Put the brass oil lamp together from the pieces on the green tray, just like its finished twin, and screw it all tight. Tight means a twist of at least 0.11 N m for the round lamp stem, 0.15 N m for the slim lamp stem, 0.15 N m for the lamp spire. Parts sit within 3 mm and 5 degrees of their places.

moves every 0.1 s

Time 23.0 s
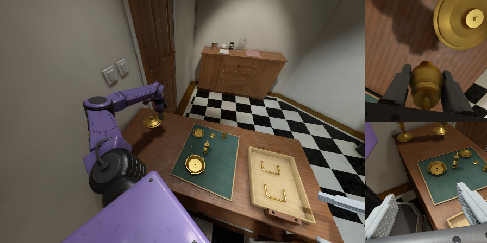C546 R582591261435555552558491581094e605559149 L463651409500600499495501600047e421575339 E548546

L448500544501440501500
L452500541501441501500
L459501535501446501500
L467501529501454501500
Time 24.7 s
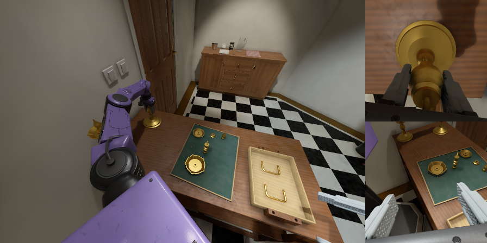C546 R582591261435555552558491581094e605559149 L438656427500600500409500541047e435577347 E548546

L500507497
L501507499
L500507500
L500505500
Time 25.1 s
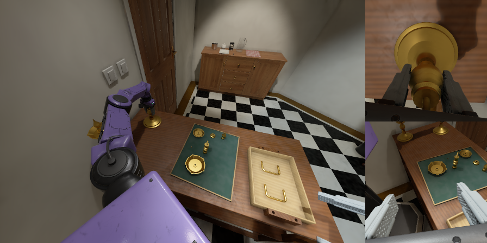C546 R582591261435555552558491581094e605559149 L438660426500600499409500541047e435578347 E548546

L500503499
hold
hold
L500499500
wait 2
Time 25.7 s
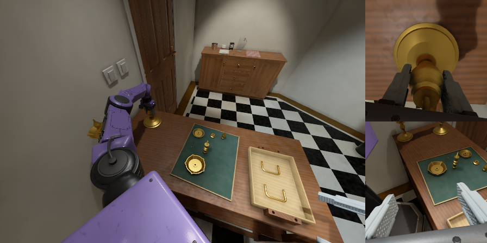C545 R582591261435555552558491581094e605559149 L438661427500600500409500541047e435579347 E548546

L500499500500523500500
L500499500500547500500
L500499500500562500500
L500499500500565500500
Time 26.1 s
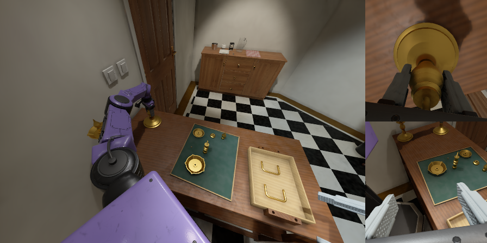C546 R582591261435555552558491581094e605559149 L438661426500600500437500578047e435579347 E548546

L500499500500565500500
L500499500500565500500
L500499500500565500500e498504499
L500499500500565500500
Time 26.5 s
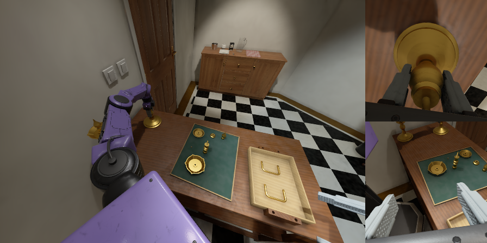C545 R582591261435555552558491581094e605559149 L438661427500600500515500599047e435579347 E548546

L500499500500565500500
L500499500500565500500
L500499500500566500500
L500499500500566500500
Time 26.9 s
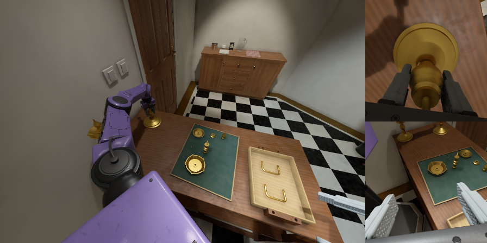C545 R582591261435555552558491581094e605559149 L438661426500600500584500555047e434580347 E548546

L500499500500565500500
L500499500500565500500
L500499500500565500500
L500499500500566500500
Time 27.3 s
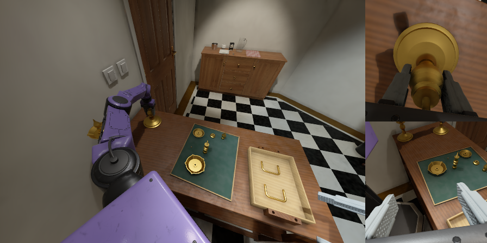C546 R582591261435555552558491581094e605559149 L438661426500600500599500485047e434579347 E548546

L500499500500565500500
L500499500500565500500
L500499500500565500500
L500499500500566500500
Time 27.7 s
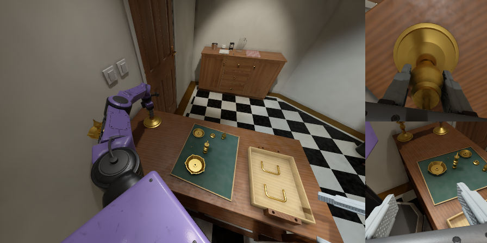C546 R582591261435555552558491581094e605559149 L438661426500600500546500411047e435579347 E548546

L500499500500566500500
L500499500500565500500
L500499500500565500500
L500499500500561500500
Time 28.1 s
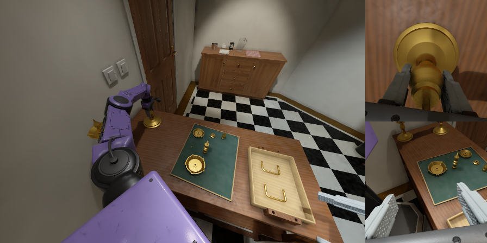C546 R582591261435555552558491581094e605559149 L438661426500600500464500407047e435579347 E548546

L500499500500542500500
L500499500500520500500
hold
hold
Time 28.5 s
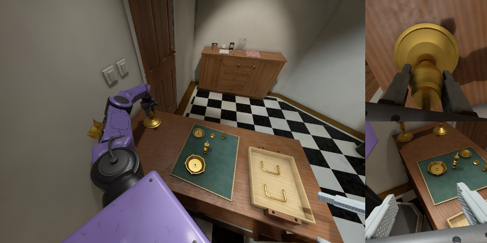C545 R582591261435555552558491581094e605559149 L438661427500600500433500426047e435579347 E548546

hold
L500500500500500500514
L500500500500500500511
hold
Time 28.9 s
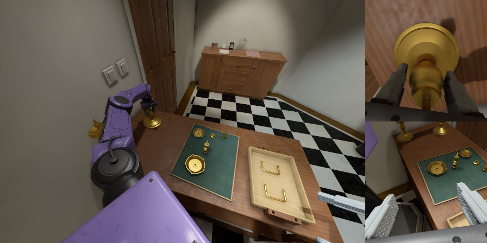C545 R582591261435555552558491581094e605559149 L438661427500600500433500426058e435579347 E548546

hold
L500501500500487500500
L500500500500465500500
L500500500500446500500
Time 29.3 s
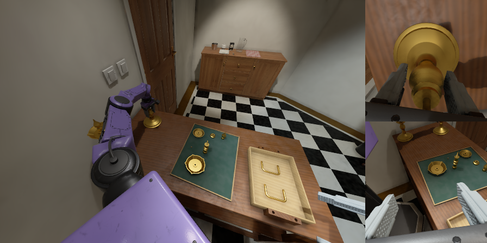C545 R582591261435555552558491581094e605559149 L438661427500600500454500411058e435580347 E548546

L500499500500437500500
L500500500500435501500
L500500500500435501500
L500500500500435500500
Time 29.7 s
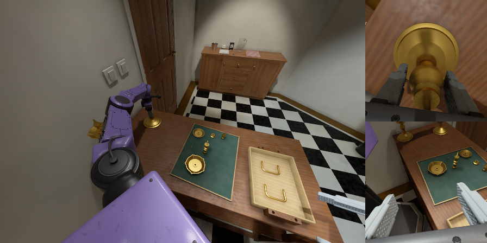C545 R582591261435555552558491581094e605559149 L438661427500600500525500403058e436579347 E548546

L500499500500435500500
L499499500500435500500
L500500500500435500500
L500500500500434500500
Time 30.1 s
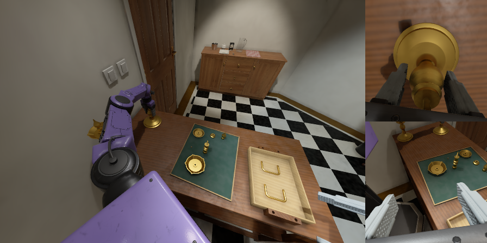C545 R582591261435555552558491581094e605559149 L438661427500600500593500463058e436579347 E548546

L500500499500434500500
L500499500500435501500
L500500500500435501500
L500500500500435500500
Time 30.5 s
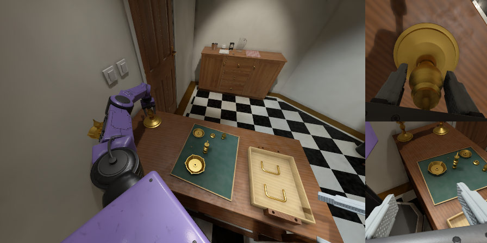C545 R582591261435555552558491581094e605559149 L438661427500600500590500544058e436579347 E548546

L500500500500435500500e497502497
L500499500500435500500
L500499500500435500500
L500499499500434500500
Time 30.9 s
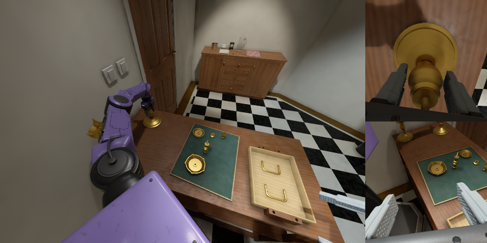C545 R582590261435555552558491581094e605559149 L438660427500600500527500596058e435579347 E548546

L500500499500434500500
L500500499500435500500
L500500500500435500500
L500500500500435500500
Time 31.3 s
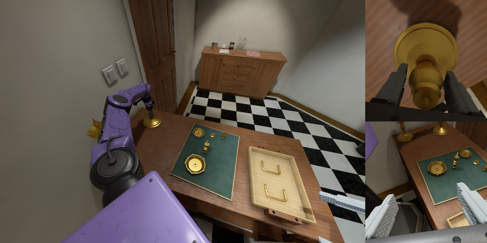C545 R582590261435555552558491581094e605559149 L438660427500600500456500590058e434578347 E548546

L500500500500435500500
L500500500500447500500
L500500500500469500500
hold
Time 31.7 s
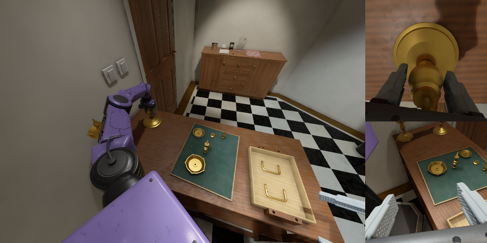C545 R582590261435555552558491581094e605559149 L438660427500600500409500541058e435578347 E548546

hold
hold
L500499500500500500460
L500499500500500500460
L500500500500500500460
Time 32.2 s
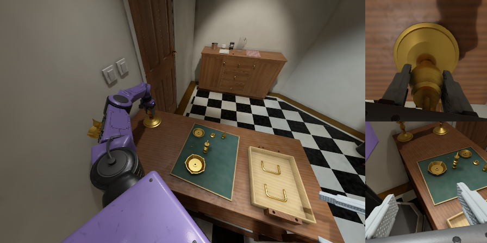C545 R582590261435555552558491581094e605559149 L438660427500600500409500541047e435578347 E548546

L500500500500500500490
L500500500500504500490
L500500500500524500490
L500500500500546500500
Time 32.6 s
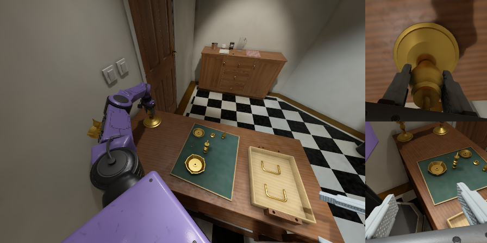C545 R582590261435555552558491581094e605559149 L438660427500600500417500556047e435578347 E548546

L500500500500560500500
L500500500500564500500
L500500500500565500500
L499500500500565500500
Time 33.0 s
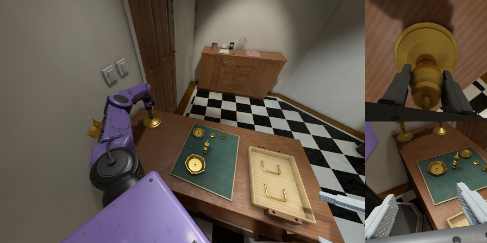C545 R582590261435555552558491581094e605559149 L438660427500600500484500599047e435578347 E548546

L499500500500565500500
L499500500500565500500
L500500500500566500500
L500500500500566500500
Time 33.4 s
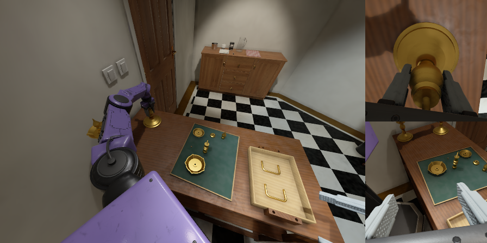C545 R582590261435555552558491581094e605559149 L438660427500600500563500578047e435578347 E548546

L500500500500565500500
L500500500500565500500
L500500500500565500500
L500500500500565500500
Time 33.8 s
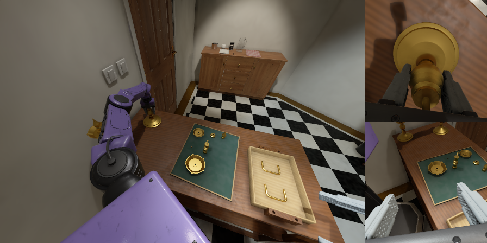C545 R582590261435555552558491581094e605559149 L438660426500600500600500505047e435578347 E548546

L500500500500565500500
L500500500500565500500
L500500500500566500500
L500500500500566500500
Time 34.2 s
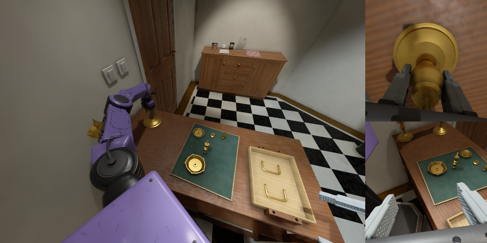C545 R582590261435555552558491581094e605559149 L438660426500600500578500437047e435578347 E548546

L500500500500565500500
L500500500500565500500
L500500500500565500500
L500500500500566500500
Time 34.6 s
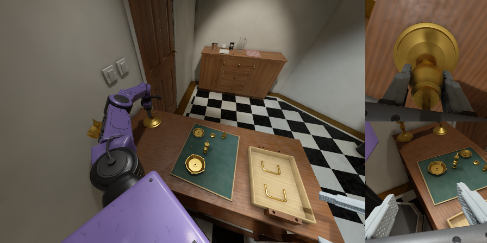C545 R582590261435555552558491581094e605559149 L438660427500600500495500400047e435578347 E548546

L500500500500565500500
L500500500500561500500
L500500500500542500500
hold
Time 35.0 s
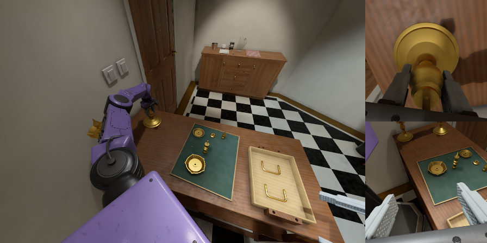C545 R582590261435555552558491581094e605559149 L438660427500600500434500425047e435578347 E548546

L500500500500505500500
hold
hold
L500500500500500500514
L500500500500500500511
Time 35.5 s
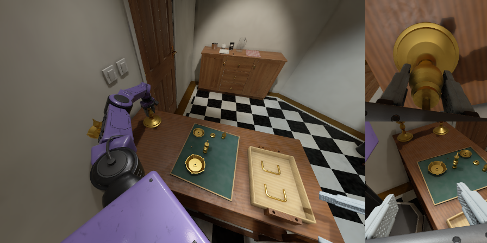C545 R582590261435555552558491581094e605559149 L438660427500600500433500426061e435578347 E548546

hold
hold
L500500500500496500500
L500500500500477500500
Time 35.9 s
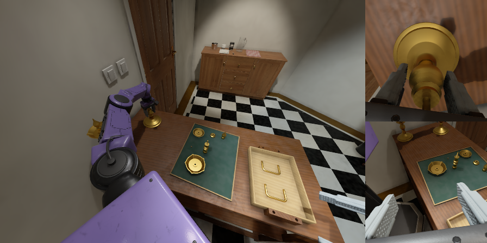C545 R582590261435555552558491581094e605559149 L438660427500600500434500425058e435578347 E548546

L500500500500455500500
L500500500500440500500
L500499500500436500500
L500499500500435500500
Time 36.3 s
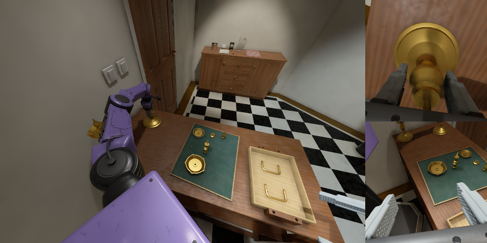C545 R582590261435555552558491581094e605559149 L438660427500600500504500400058e436578347 E548546

L500500500500435500500
L500500500500435500500
L500500499500435500500
L500500500501434500500
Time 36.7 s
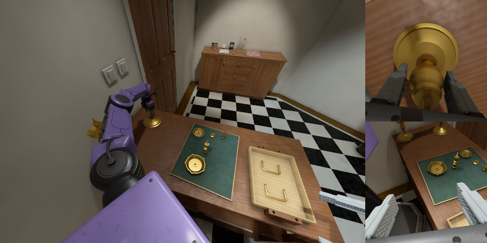C545 R582590261435555552558491581094e605559149 L438660427500600499577500436058e436578347 E548546

L500500500500434500500
L500500500500435500500
L500499500500435500500
L501500500500435501500
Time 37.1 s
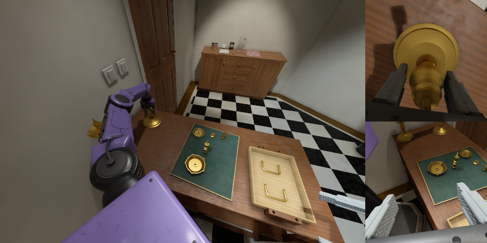C545 R582590261435555552558491581094e605559149 L438660427500600500599500514058e436578347 E548546

L501500500500435500500
L500500499500435500500e498503500
L500499499500435500500
L500499500500434500500
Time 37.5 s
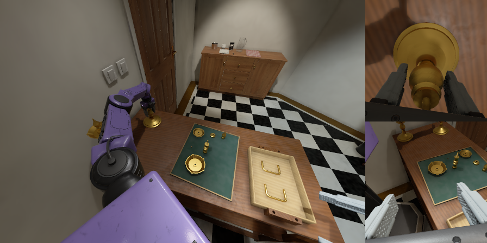C545 R582590261435555552558491581094e605559149 L438660426500600500564500577058e435578347 E548546

L500500500500434500500
L500500500500434500500
L500500500500435500500
L500499500500435500500
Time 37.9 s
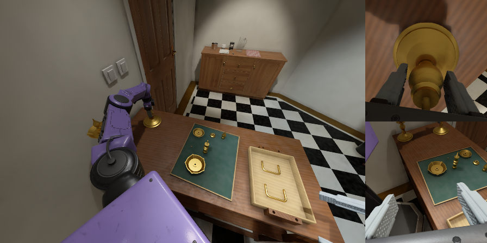C545 R582590261435555552558491581094e605559149 L438660427500600500485500599058e435578347 E548546

L500500500500439500500
L500500500500458500500
L500500500500480500500
hold
